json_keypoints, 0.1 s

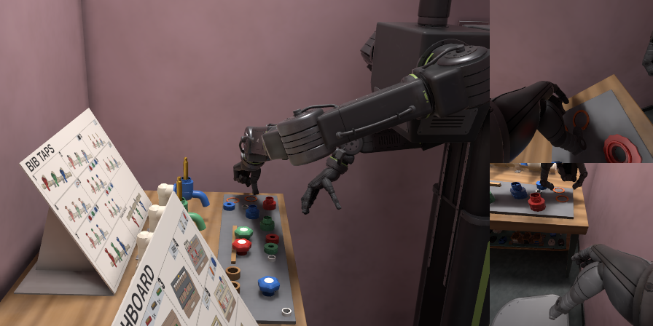R 207 -198 -25, -3 54 -84, 84 -44 -31, 81, tips 13 -10 103, 18 89 104, 3 90 105, -11 90 102, -24 88 86. L 409 -199 30, 0 0 -100, -17 98 0, 30, tips 13 -10 91, 13 -68 91, 5 -36 62, -8 -34 55, -18 -33 50. Camera 573 1100 570, -11 -94 -33, -99 10 3
{"right": {"points": [210.6, -263.3, 76.1, 165.1, -176.1, -9.1, 249.5, -220.8, -40.5], "thumb": [12.6, -10.4, 103.3], "index": [17.7, 89.0, 104.3], "middle": [3.3, 89.6, 105.3], "ring": [-10.5, 89.9, 102.2], "little": [-23.7, 87.8, 85.8]}, "left": {"points": [409.0, -199.1, 150.2, 404.3, -174.1, 30.3, 412.9, -223.3, 30.1], "thumb": [13.2, -9.7, 90.7], "index": [13.0, -68.3, 91.2], "middle": [5.2, -36.4, 62.0], "ring": [-8.4, -34.3, 54.9], "little": [-18.1, -33.0, 50.1]}}

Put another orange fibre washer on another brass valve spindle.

{"right": {"points": [210.5, -263.2, 76.2, 164.9, -176.1, -9.1, 249.4, -220.9, -40.5]}, "left": {"points": [409.1, -199.0, 131.3, 404.5, -174.0, 11.4, 413.2, -223.3, 11.3], "thumb": [13.1, -9.6, 90.7], "index": [13.0, -68.4, 91.2], "middle": [5.2, -36.7, 61.4], "ring": [-8.4, -34.3, 55.0], "little": [-17.9, -33.0, 50.1]}}
